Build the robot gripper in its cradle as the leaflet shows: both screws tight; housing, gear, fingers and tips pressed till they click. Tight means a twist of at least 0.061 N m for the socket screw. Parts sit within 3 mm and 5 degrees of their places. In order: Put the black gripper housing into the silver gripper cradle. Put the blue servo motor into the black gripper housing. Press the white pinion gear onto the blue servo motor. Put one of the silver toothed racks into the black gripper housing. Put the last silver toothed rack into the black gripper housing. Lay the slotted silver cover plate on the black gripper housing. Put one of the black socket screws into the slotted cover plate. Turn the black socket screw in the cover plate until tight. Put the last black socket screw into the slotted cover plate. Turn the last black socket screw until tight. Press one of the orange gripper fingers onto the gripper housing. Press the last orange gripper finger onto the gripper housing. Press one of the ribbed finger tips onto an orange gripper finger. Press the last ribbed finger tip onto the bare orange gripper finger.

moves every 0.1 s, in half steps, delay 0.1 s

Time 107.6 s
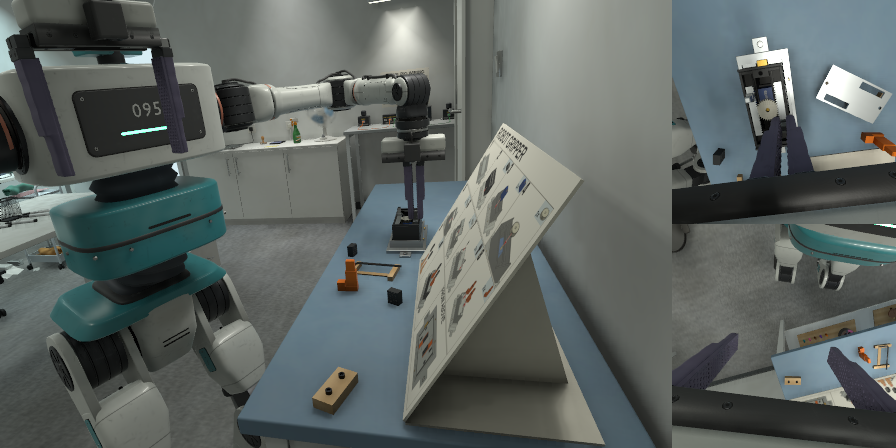C519 R435516372500600500563500578128e381466322 L538574462500600500597500476008e504504528

L500506500
L500504500
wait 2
L500502500500500500540
L500502500500500500540
L500502500500500500540
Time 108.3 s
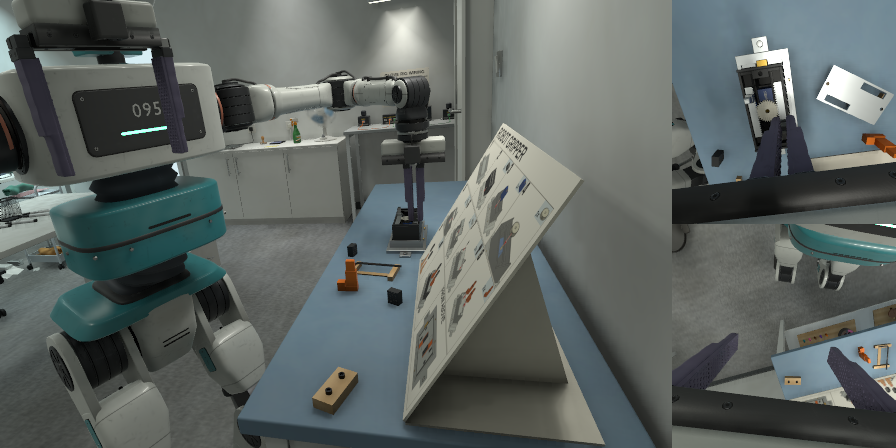C519 R435516372500600500563500578128e381466322 L538574462500600500597500476008e503504528

L500502500500500500540
L500500500500500500540
L500500500500500500530
hold
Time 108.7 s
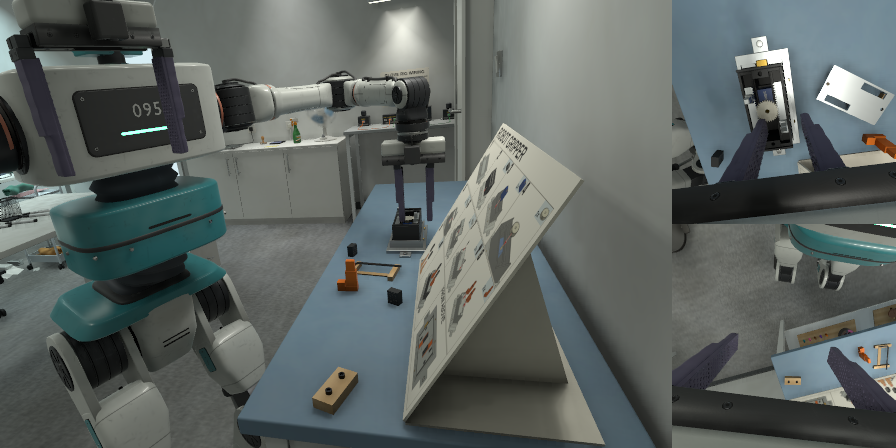C519 R435516372500600500563500578128e381466322 L538575462500600500597500476048e503505528

hold
hold
hold
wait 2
L500486500
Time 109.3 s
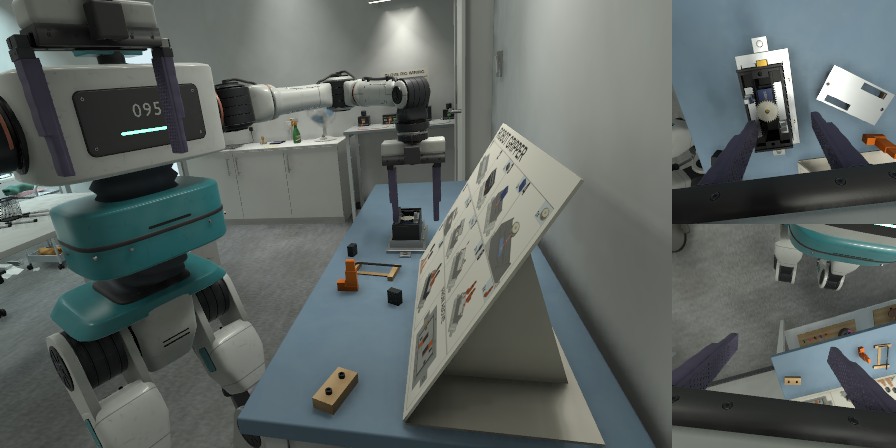C519 R435516372500600500563500578128e381466322 L538575462500600500597500476076e503505528

L502472500500498500500
L518456498500484500500e506486490
L540446494500468500500e515482478
L566458492500452500500e525484465
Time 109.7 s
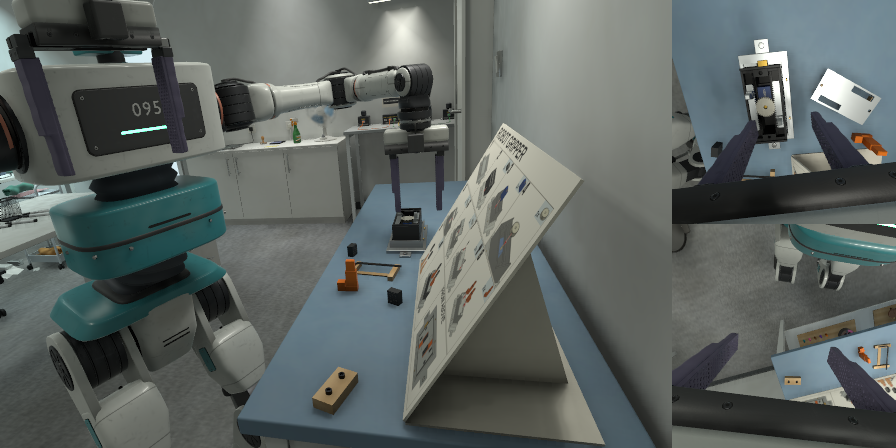C519 R435516372500600500563500578128e381465322 L542566461500600500599500488076e505502526

L582482490500440500500e530484454
L586504490500434500500e529490452
L580520491500432500500
L566548492501432498500
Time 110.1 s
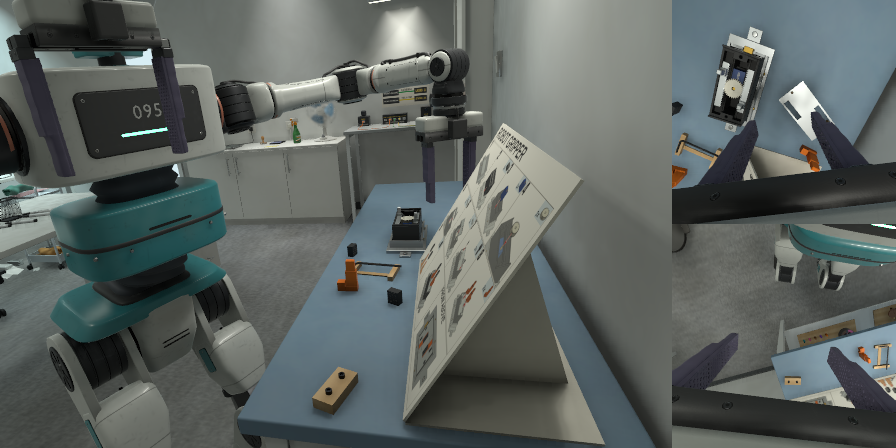C519 R435516372500600500563500578128e381466322 L560565459499600500593501536076e511500516

L552568494501436498500
L531568499500452498500
L514554499500470498500
L504530499500486498500
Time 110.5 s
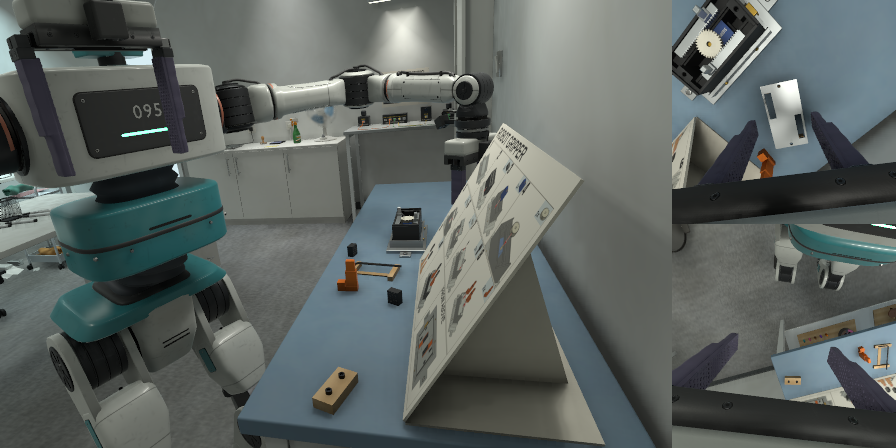C519 R435516372500600500563500578128e381466322 L568578458499600500574501568076e514504510

L500510500
hold
hold
L500514500
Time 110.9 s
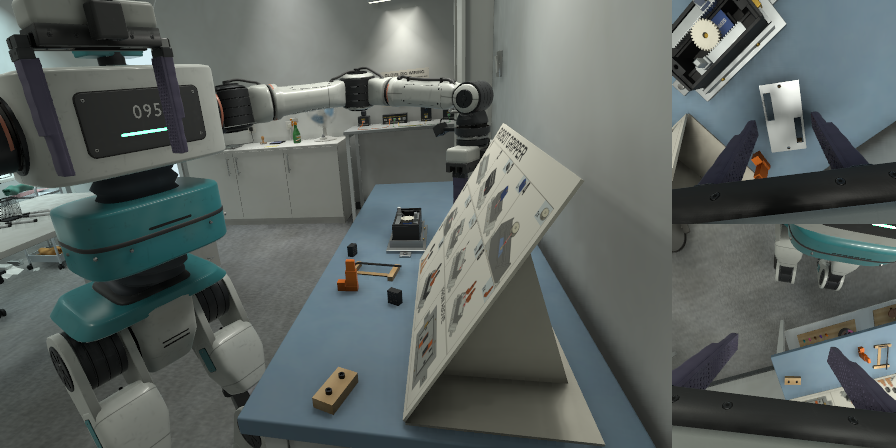C519 R435516372500600500563500578128e381466322 L568580458500600500573500569076e514504510

L500528500
L500526500
L502516500
L500510500
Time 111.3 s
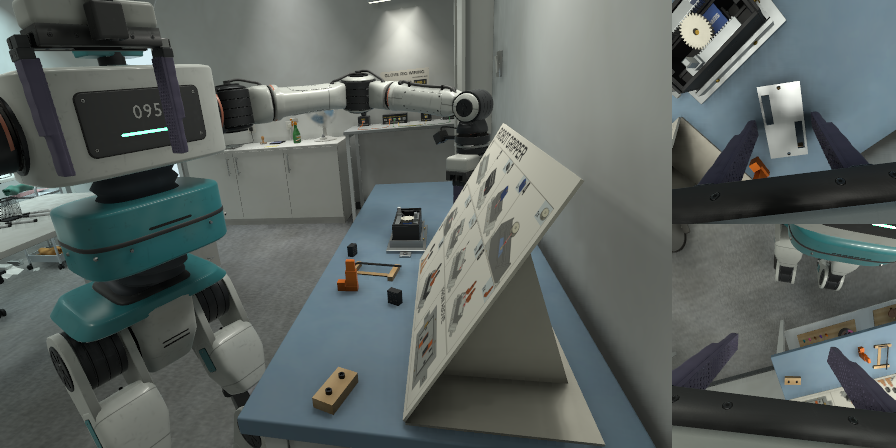C519 R435516372500600500563500578128e381466322 L568584458500600500573500569076e514506509

L500508500
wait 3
L500498500500500500460
L500500500500500500460
L500500500500500500460
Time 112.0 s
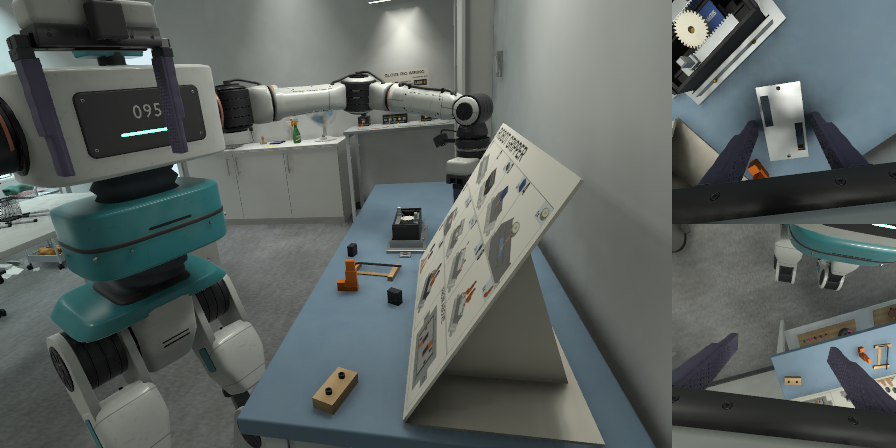C519 R435516372500600500563500578128e381466322 L568585458500600500573500569076e514506509

hold
L500500500500500500460
L500500500500500500490
L500500500500500500490
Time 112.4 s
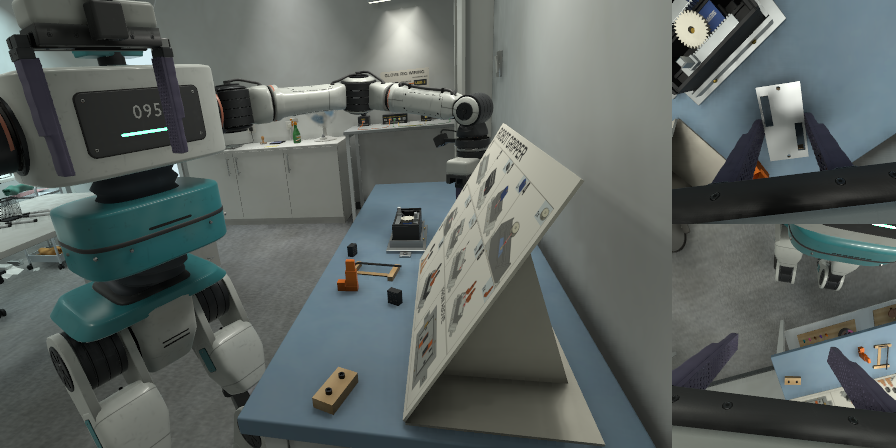C519 R435516372500600500563500578128e381466322 L568585458500600500573500569057e514506509

L500500500500500500490
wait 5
L500484500500504500500
L496464501500512500500e497482505
L486434503500530500500
L473416509500548500500
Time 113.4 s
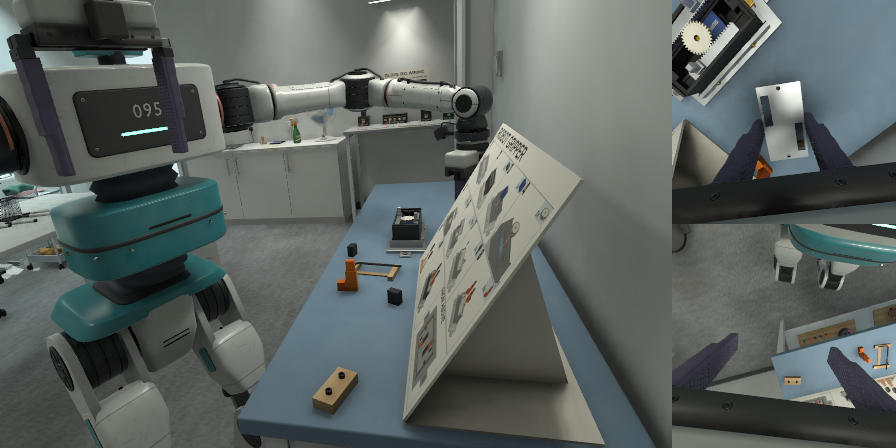C519 R435516372500600500563500578128e381465322 L566578458500600500580500560057e513503511

L454422515500560500500
L435442520500564500500
L421468523500564502500
L412488526500564502500
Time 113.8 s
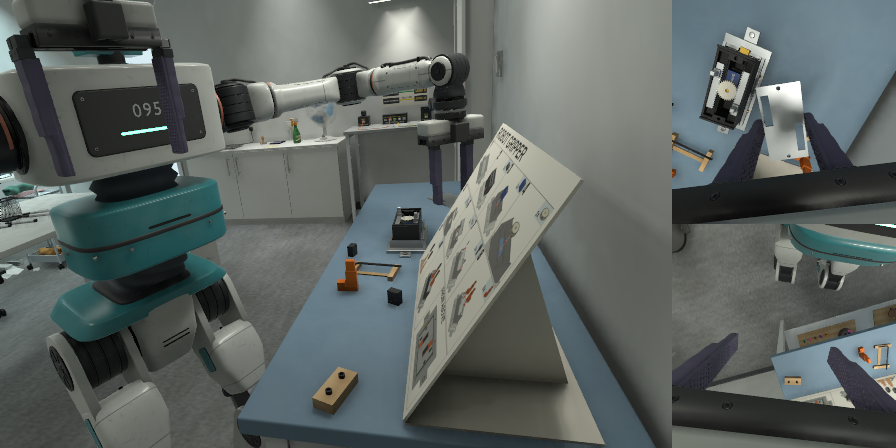C519 R435516372500600500563500578128e381466322 L553564463501600499599499516057e507501523

L406500527500562502500
L408508526500554502500
L436518517501534504500
L469524509501516504500
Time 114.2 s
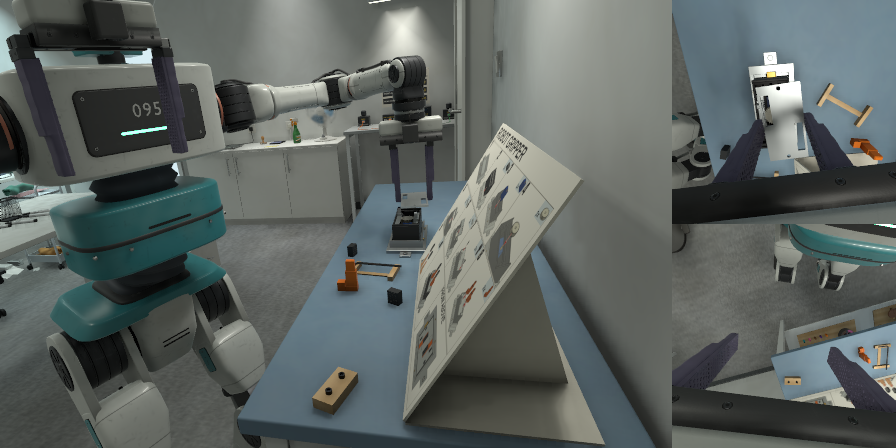C519 R435516372500600500563500578128e381466322 L536566468501600500598499478057e499504534

L490518502
hold
hold
hold
L500504500
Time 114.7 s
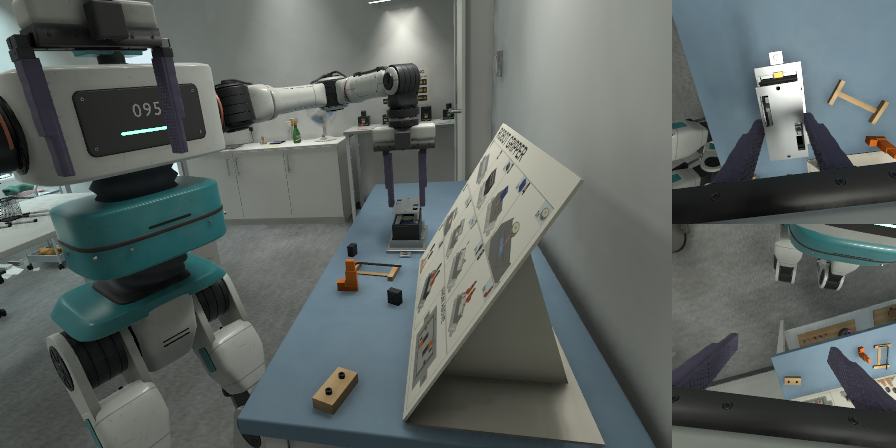C519 R435516372500600500563500578128e381466322 L534568468500600500597500476057e498504534

L500506500
L500508500
L500508500
L500506500500500498500
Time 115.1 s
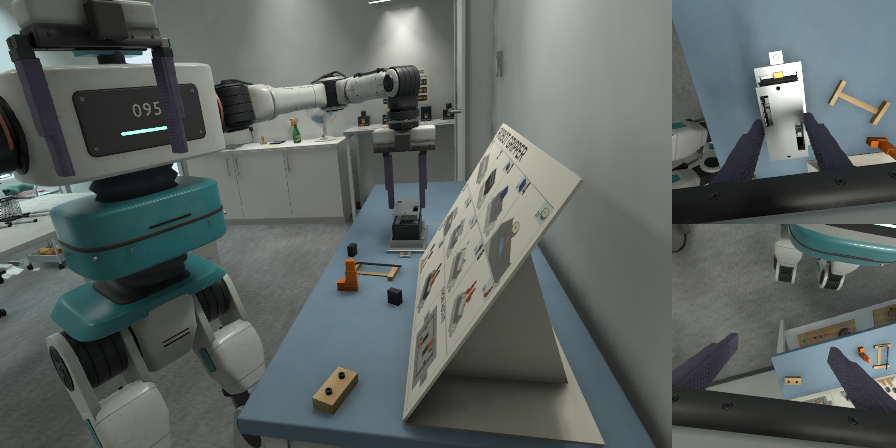C519 R435516372500600500563500578128e381466322 L534569468500600500597500476057e498505534

L500506500
L500506500
L500506500
hold
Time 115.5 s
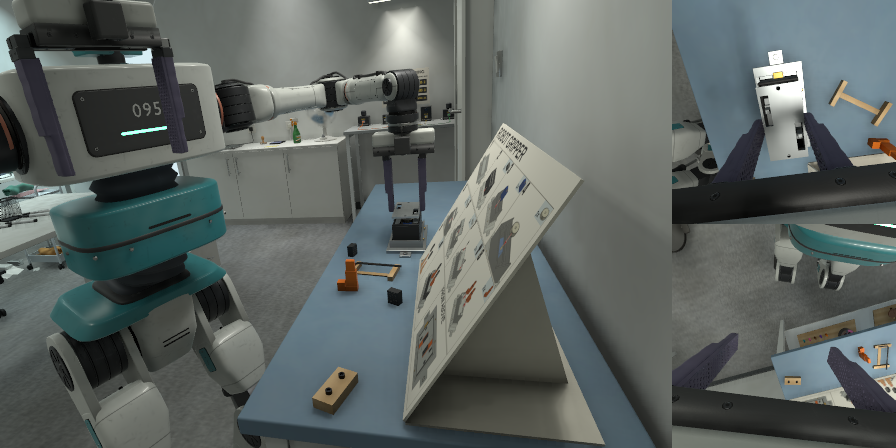C519 R435516372500600500563500578128e381466322 L534571468500600500597499476057e498505535

hold
L500500500
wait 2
L500506498496500501500
L501512498490500502500
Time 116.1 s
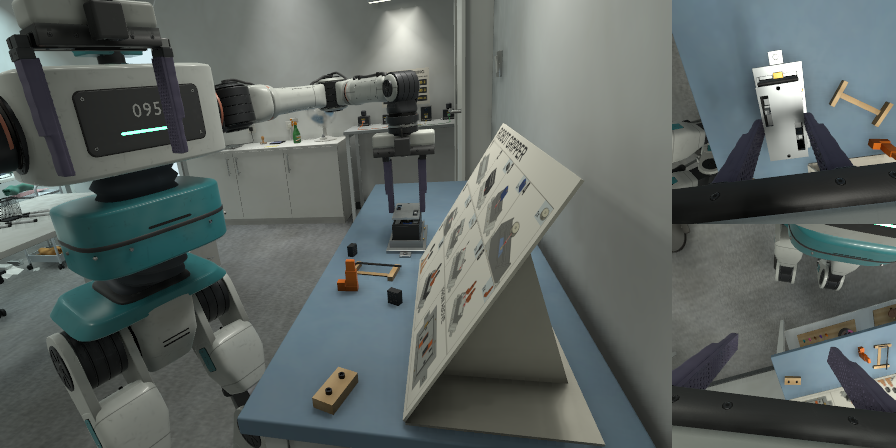C519 R435516372500600500563500578128e381466322 L534572468500600499597499476057e498505535

L502512500
L500508500
L498504500
L499502504
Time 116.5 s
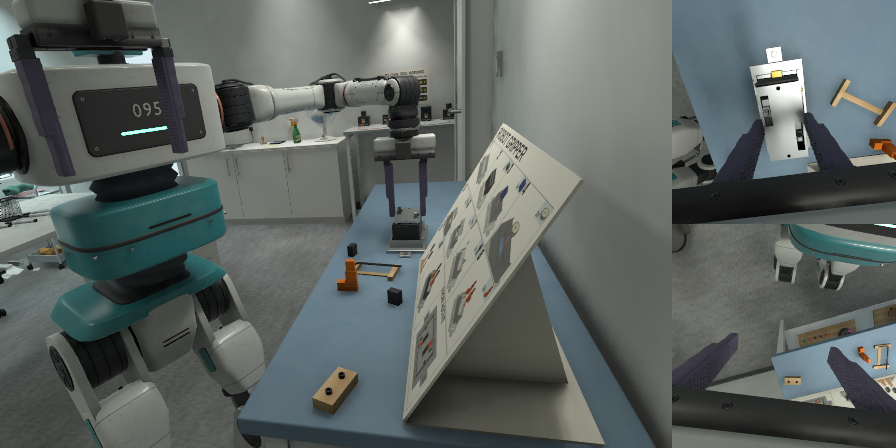C519 R435516372500600500563500578128e381466322 L534574468499600495597500476057e497505536

L501502504504500499500
L500504500506500499500
L500504500506500499500
L500504500504500499500
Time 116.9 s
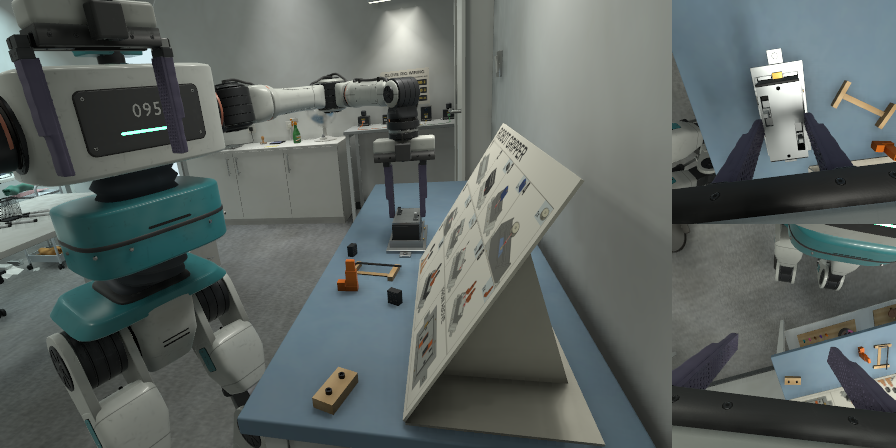C519 R435516372500600500563500578128e381466322 L534574468500600499597499476057e498505535

hold
L500502498502500500500
hold
hold
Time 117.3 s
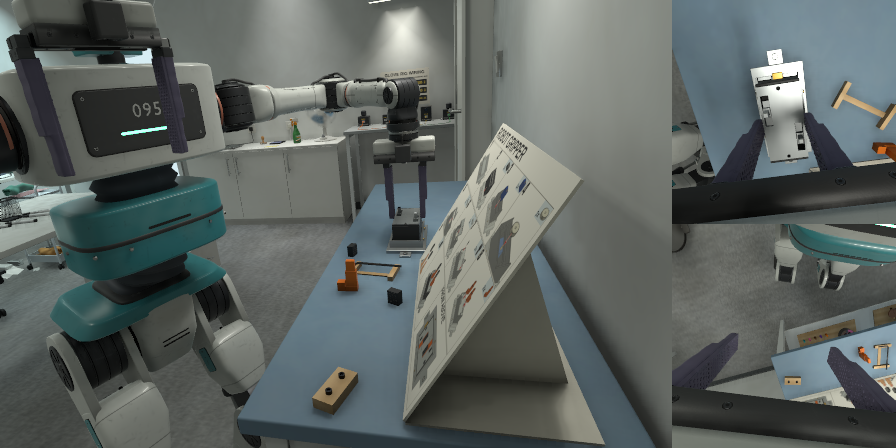C519 R435516372500600500563500578128e381466322 L534575468500600500597500476057e498505534

L500502500500500500513
hold
hold
hold
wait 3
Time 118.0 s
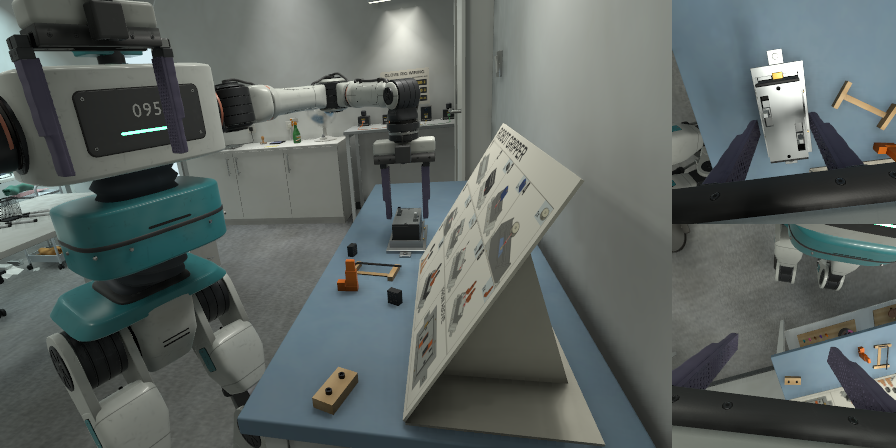C519 R435516372500600500563500578128e381466322 L534575468500600500597500476070e499505534

hold
L500486500
L499472496500498500500
L492458477500488500500
L484450452500476500500
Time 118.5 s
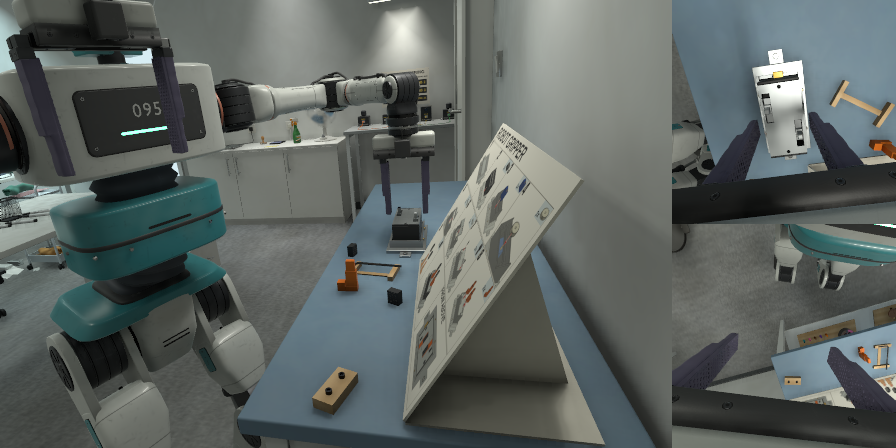C519 R435516372500600500563500578128e381466322 L534571467500600500598500478070e499505534

Re500500500 L474462426500462500500e538478454
L467478407500452500500
L465488399500446500500
L463496398499442502500
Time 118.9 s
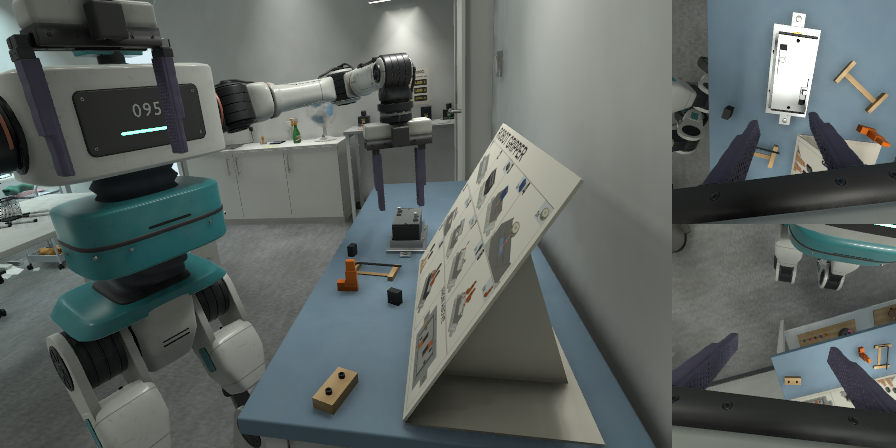C519 R435516372500600500563500578128e381466322 L527563447501600501599499514070e509500520

L465498399498438500500
L465500399500434500500e536480411
L466500401498432500500e529478407
L466498403498432500500
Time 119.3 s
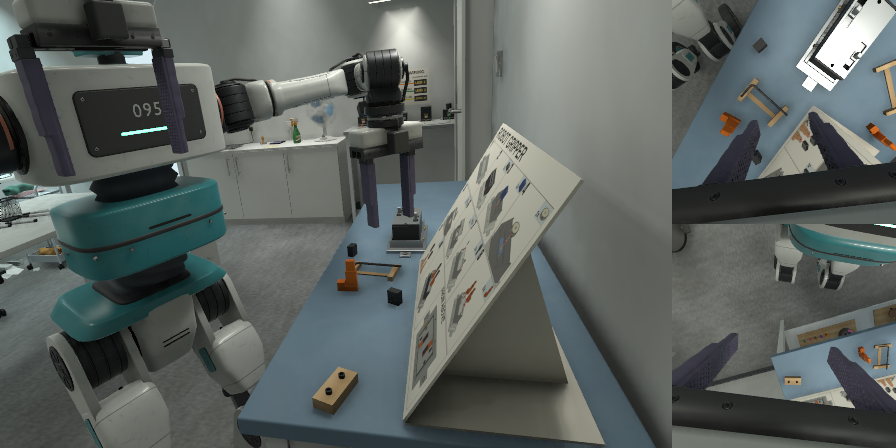C519 R435516372500600500563500578128e382466322 L520563428501600501584499554070e515497505

L465500408498432500500
L467500407498432500500
L469500407498432500500
L468500409498432499500e496486408
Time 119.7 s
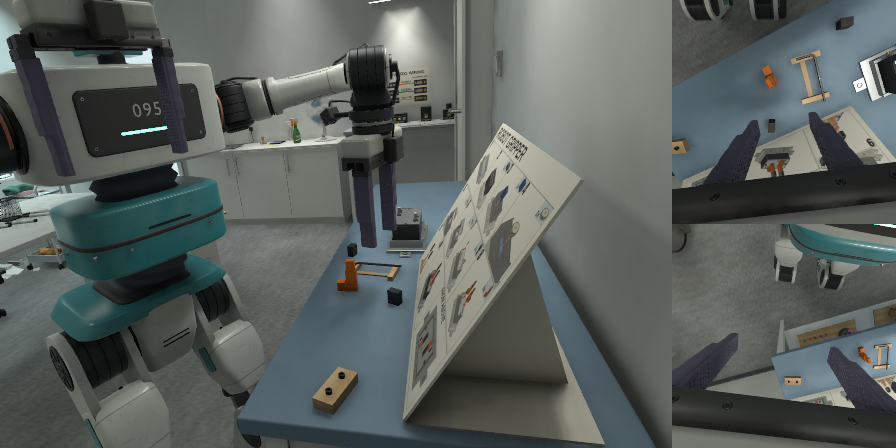C519 R435516372500600500563500578128e382466322 L511563404500600501541499591070e519494479

L468500409498432499500e490488408
L467498407498432500500e484490409
L467500405498432500500e477494407
L466502403498432499500e471498406
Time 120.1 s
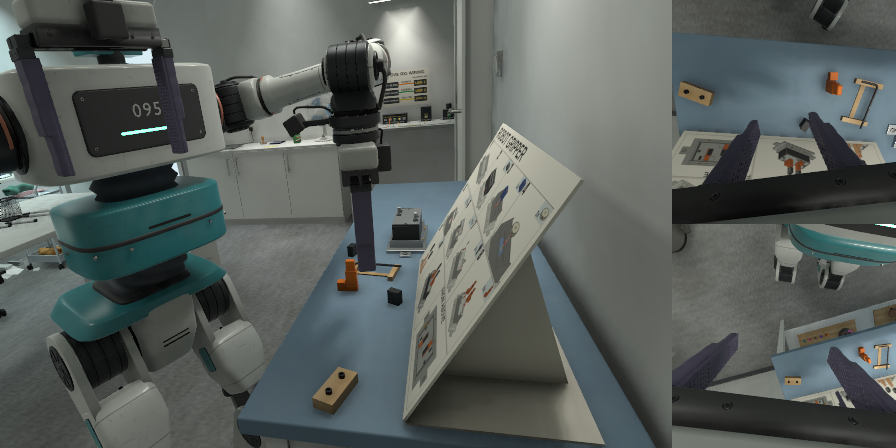C519 R435516372500600500563500578128e382466322 L504563384500600501489499599070e515491457

L466504401498434499500e463500406
L466508401498436500500e455502406
L466516401498438500500
L466524403498442499500
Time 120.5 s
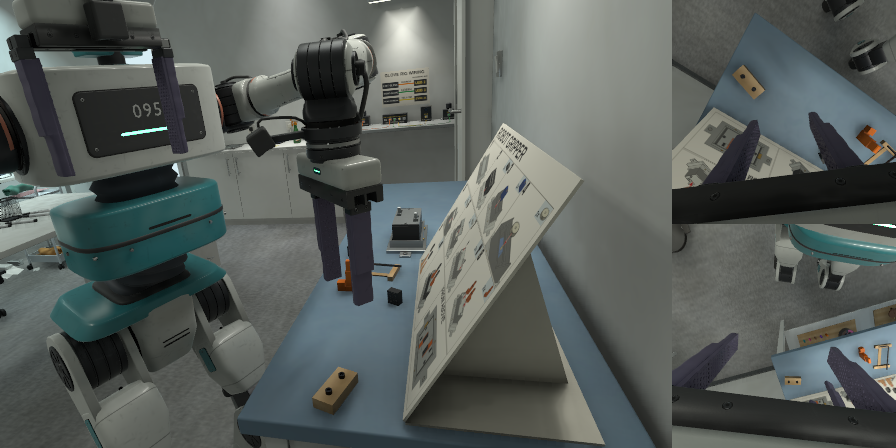C519 R435516372500600500563500578128e382466322 L496564365499600501448499586070e508491441

L470542411498446499500
L475558422498452499500
L486558450498464499500
L494548477498478499500
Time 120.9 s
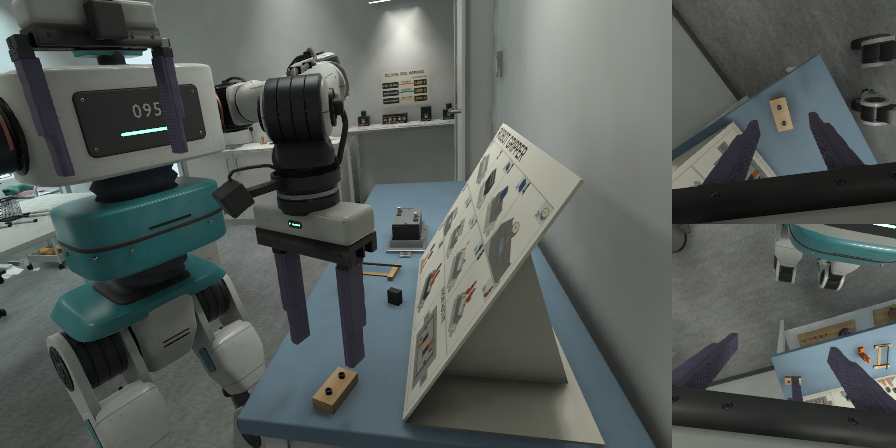C519 R435516372500600500563500578128e382466322 L489576346499600501418499557070e491501420

L501528494498490499500
hold
L502500500
L502500500500500500500
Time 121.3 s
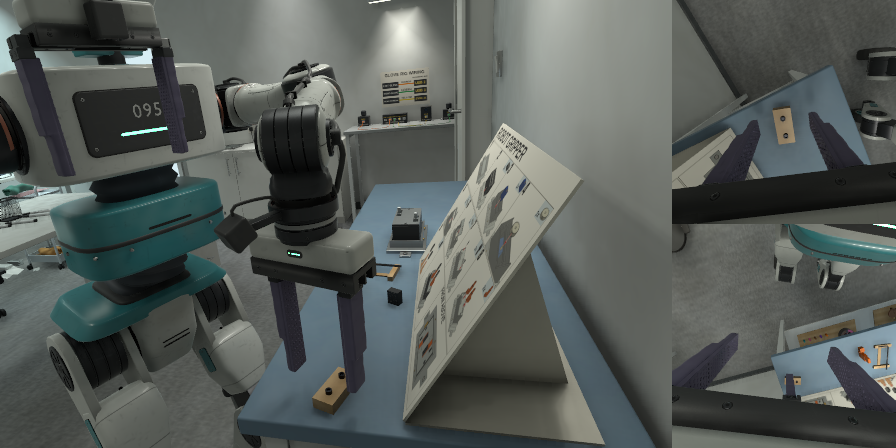C519 R435516372500600500563500578128e381466322 L489579345500600500415500553070e491503420

hold
hold
L500514498500500500460
L500526498500500500460
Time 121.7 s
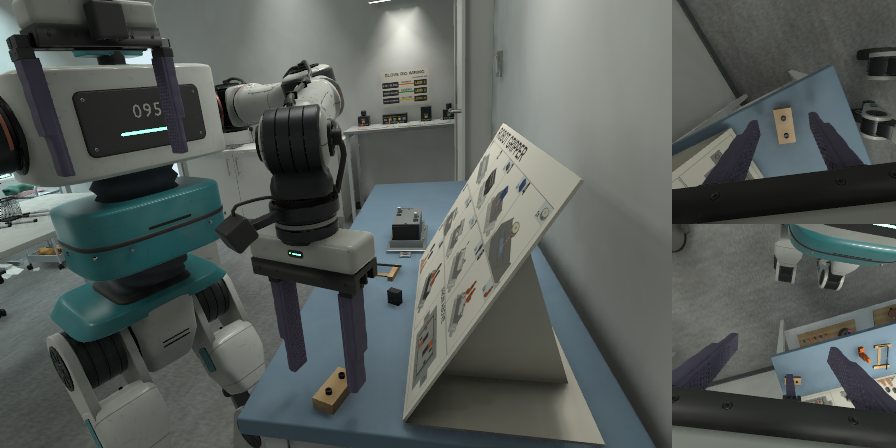C519 R435516372500600500563500578128e381466322 L489579345500600500415500553070e491503420

L500526498500500500460
L502516500500500500460
L500510500500500500475
L500508500
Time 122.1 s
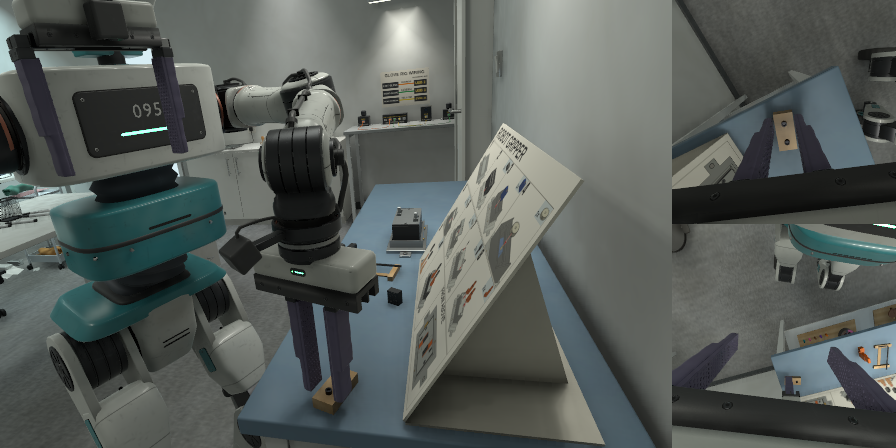C519 R435516372500600500563500578128e381466322 L489584345500600500415499553030e490506419

hold
hold
hold
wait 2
L500500500500500500478
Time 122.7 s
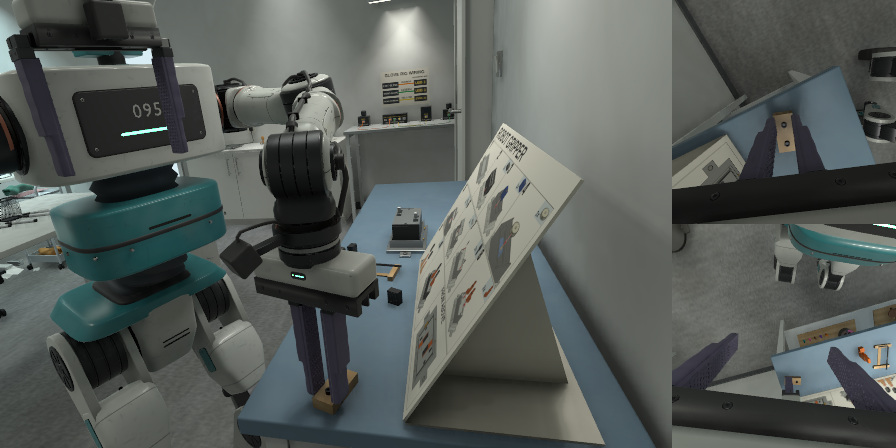C519 R435516372500600500563500578128e381466322 L489585345500600500415499553022e490506419

hold
hold
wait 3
L500490500
Re502500500 L500478502e505480503
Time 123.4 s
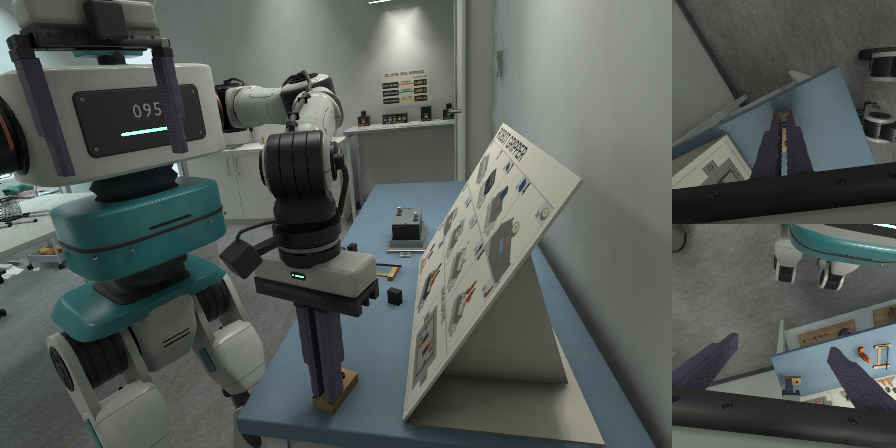C519 R435516372500600500563500578128e381466322 L489585345500600500415499553007e490506419

L507458511500502500500
L517446521500504500500
L530460538500506500500
L539484552500508500500
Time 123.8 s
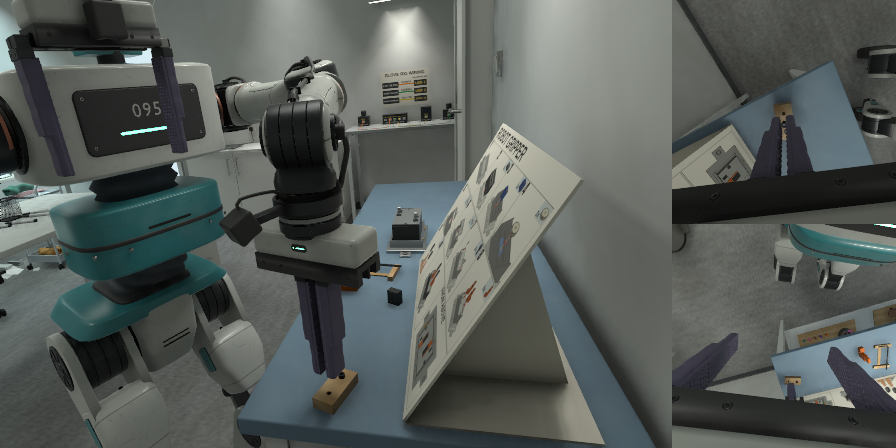C519 R435516372500600500563500578128e382466322 L492575348500600500417500555007e496499424

L536502545500508502500
L524510529
L510510514
hold
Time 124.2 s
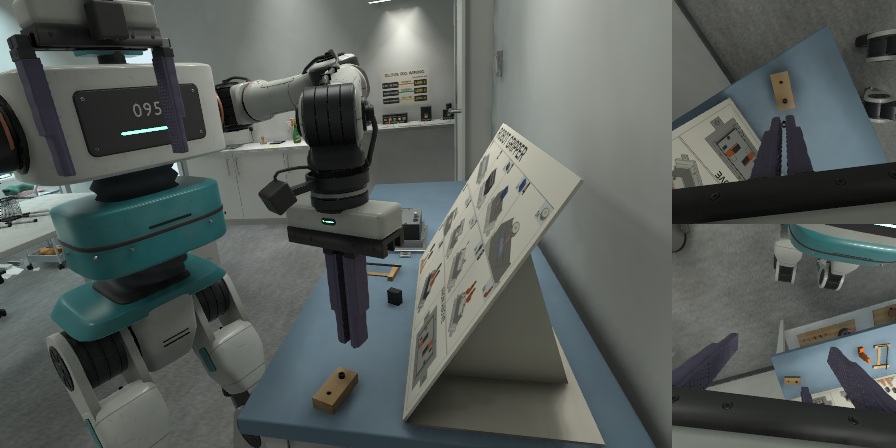C519 R435516372500600500563500578128e382466322 L498576356499600500419500559007e502500431

hold
hold
R500496500 L500496500e498486499
R500482500e498482500 L500482500e498474499
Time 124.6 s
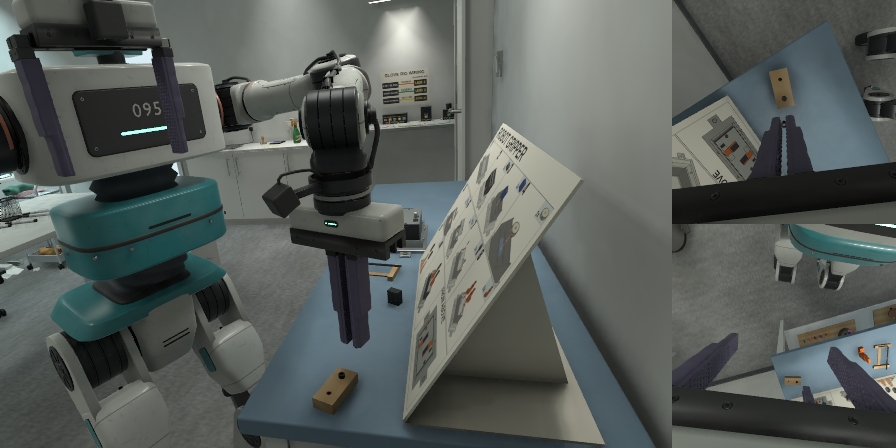C519 R435516372500600500563500578128e382466322 L499576357499600500419500559007e502498431

R500466500e498464500 L500466500e500466500
R500454500e500456500 L500454500e500458500
R500450500e500456502 L500450500e500454500
R500454500e500458502 L500454500e500458500
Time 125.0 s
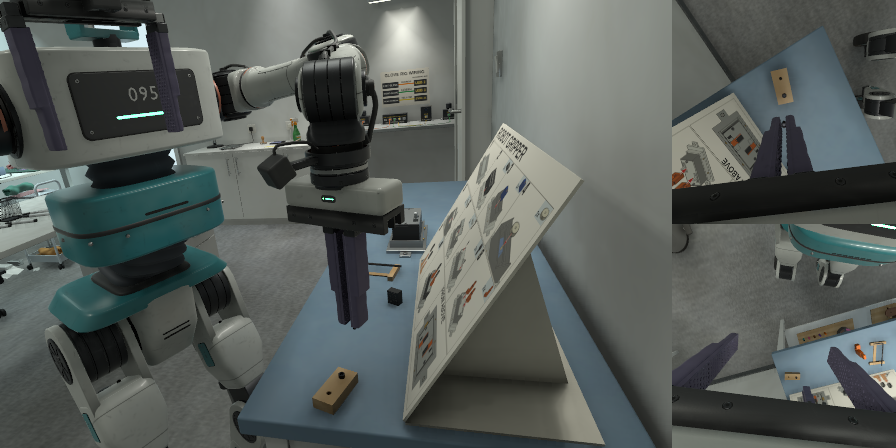C519 R435506372500600500563500578128e381457322 L498566356499600500419500559007e502489431

R500462500e500462500 L500464502e500462500
R500476500e500468498 L500476502e500468500
Re500484498
hold
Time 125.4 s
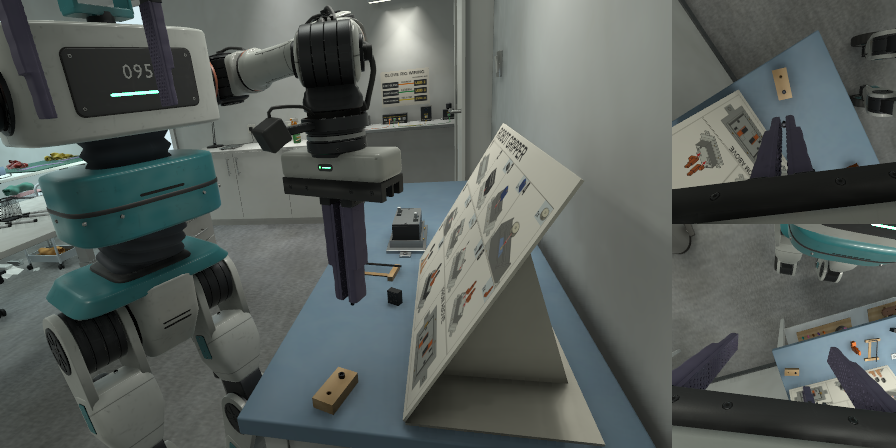C519 R435501372500600500563500578128e381450322 L498561357500600500419500559007e502483431

L500502498
hold
hold
L508494525500498498500
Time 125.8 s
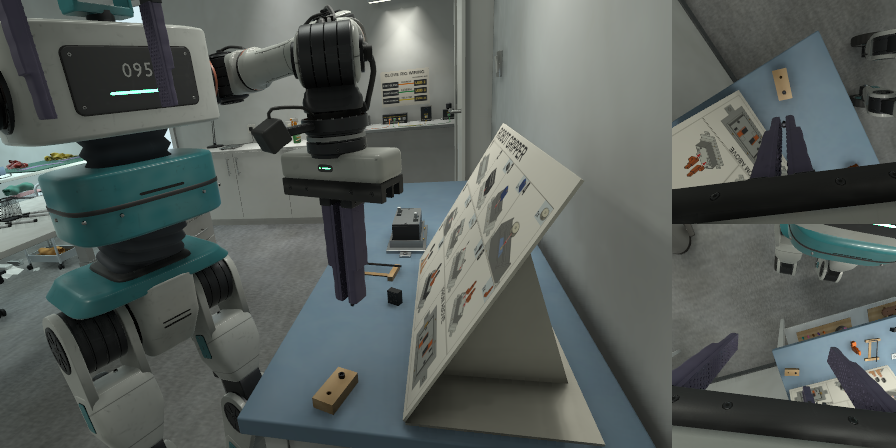C519 R435501372500600500563500578128e381450322 L498561357499600500419500559007e502483431

L516490550500494498500
L524490572500490500500
L527494588502488501500
L529498596502486501500
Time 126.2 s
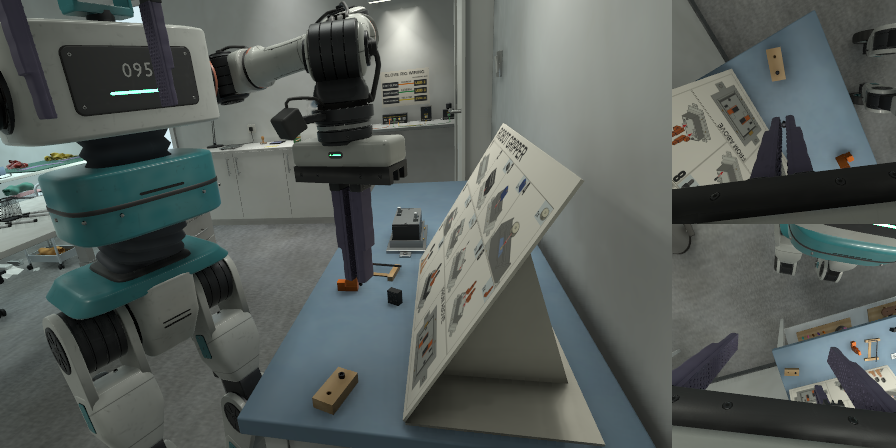C519 R435501372500600500563500578128e381450322 L503559369501600499416501554007e508481441

L530498598502484501500e534486590
L530498598502484501500e527484594
L529500596502482501500
L529500596502482501500
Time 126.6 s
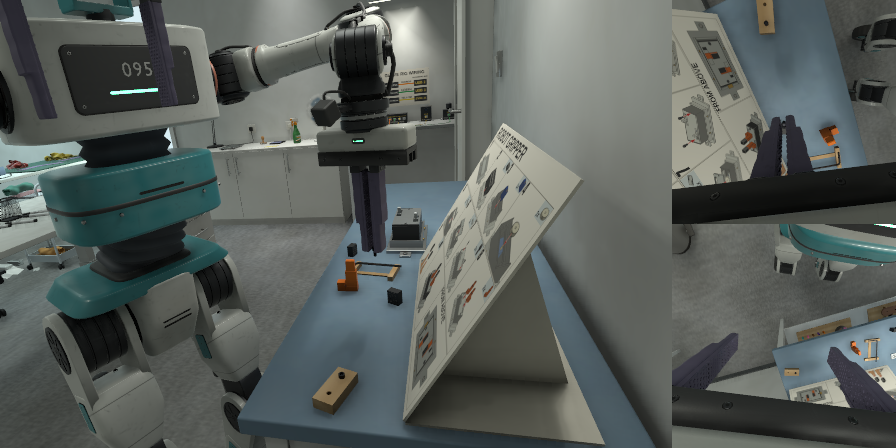C519 R435501372500600500563500578128e381450322 L509559390500600499410501544007e516478461

L529500596502482501500
L531500595500482500500
L531500595502480500500e496498594
L529500596502480500500e489498591
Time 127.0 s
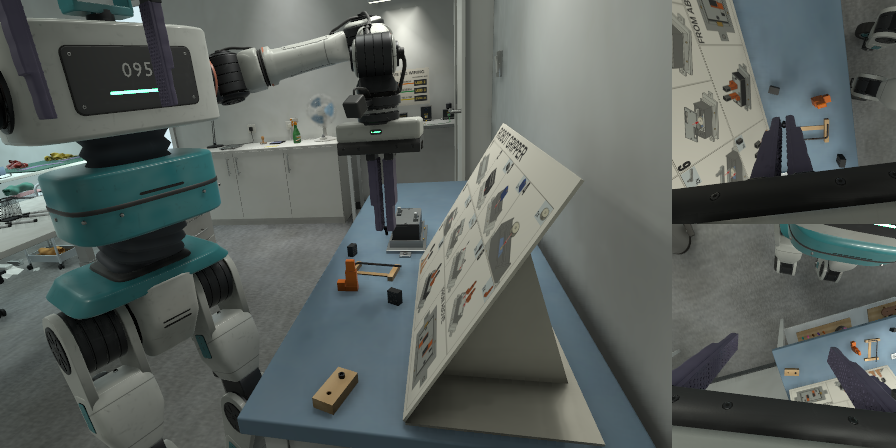C519 R435501372500600500563500578128e381450322 L517559414500600499404500528007e519478488

L529502594502482500500
L529502594502482501500
L529504596502484501500
L531508595502484500500
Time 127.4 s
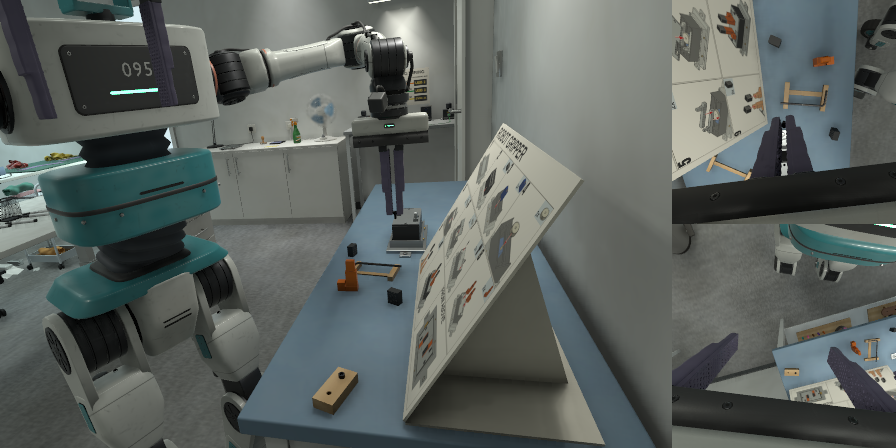C519 R435501372500600500563500578128e381450322 L523559432500600500401500517007e516480503

L531512593500486500500
L527524588500488500500
L523538579502488500500
L516538548502492500500
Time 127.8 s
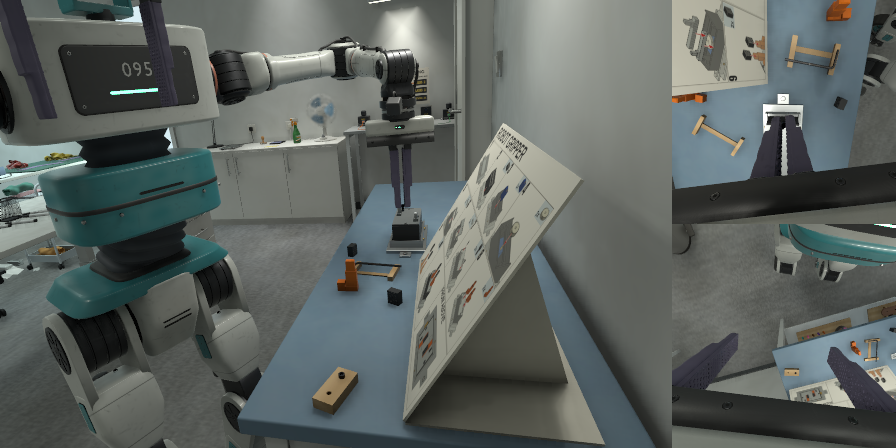C519 R435501372500600500563500578128e381450322 L530563452500600499400500506007e508485521

L507532519
L501518504
hold
hold
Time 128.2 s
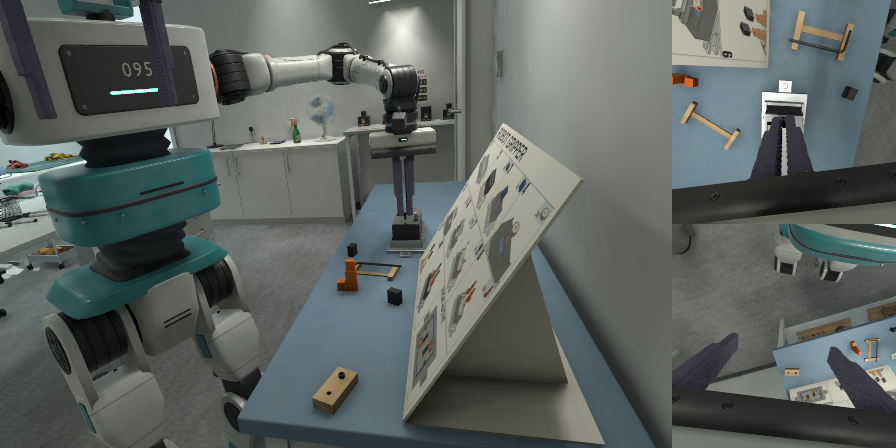C519 R435501372500600500563500578128e381450322 L531569456500600500400500504007e506488525

hold
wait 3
L501498498
hold
hold
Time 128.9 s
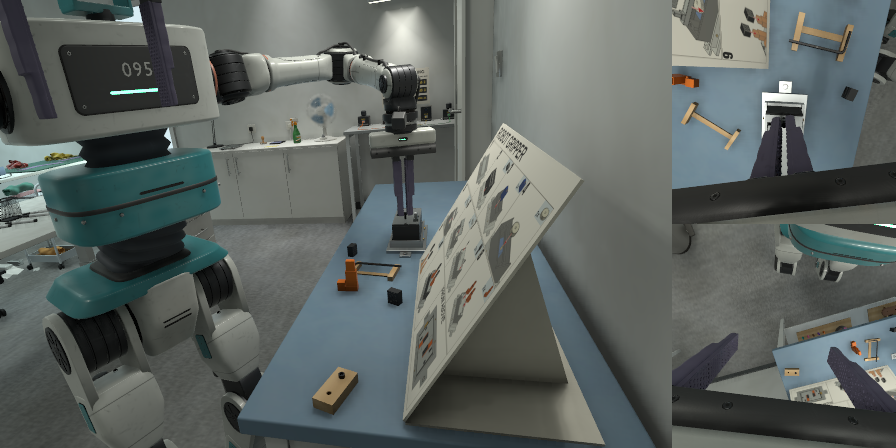C519 R435501372500600500563500578128e381450322 L531569456500600500400500504007e506488525

hold
L500504500
L500506498
L500506498
L500506500
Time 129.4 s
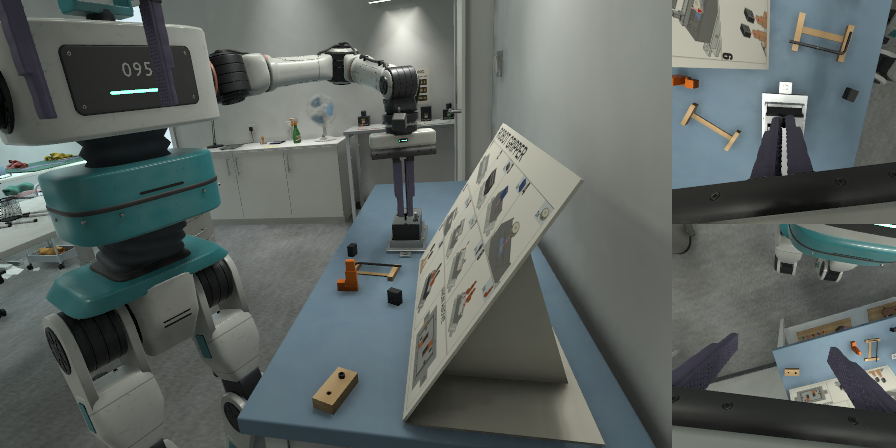C519 R435501372500600500563500578128e381450322 L531570456500600500400500504007e506488525

L500506502
L500506502
L500508500
L500510500
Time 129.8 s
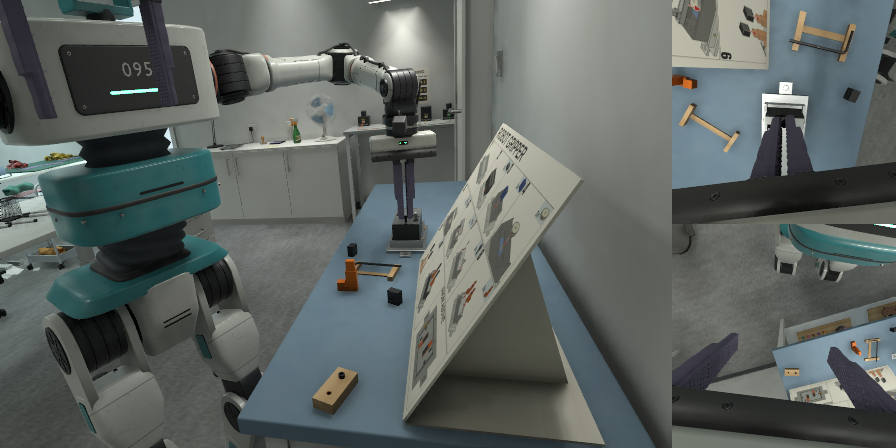C519 R435501372500600500563500578128e381450322 L531571456500600500400500504007e506488525

L500508500
L500508500
hold
hold
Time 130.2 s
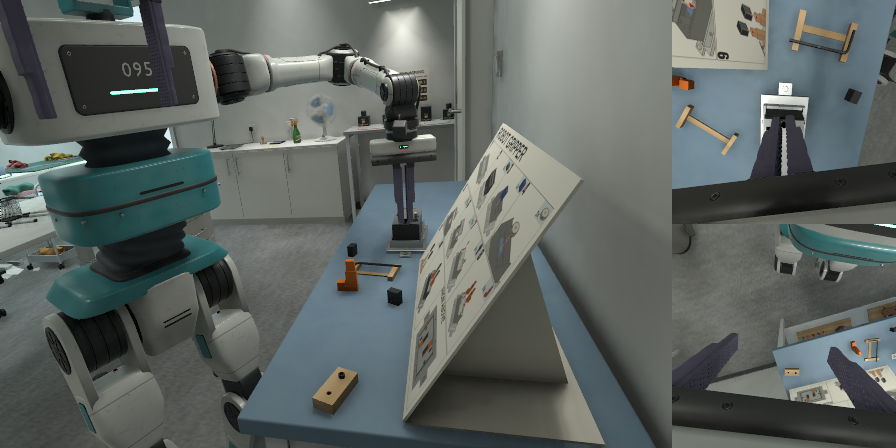C519 R435501372500600500563500578128e381450322 L531573456500600500400500504007e506488524

hold
L500502500500504500500
L500502500500514500500e500492498
L500502500500554500500
L500502500500594500500
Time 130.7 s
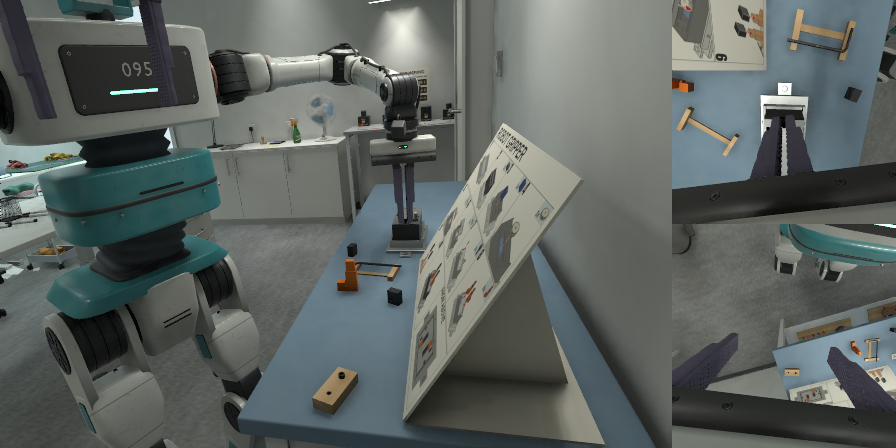C519 R435501372500600500563500578128e381450322 L531573456500600500401500514007e506487524

L500502500500610500500
L500502500500614500500
L500502500500616500500e500494498
L500502500500616500500
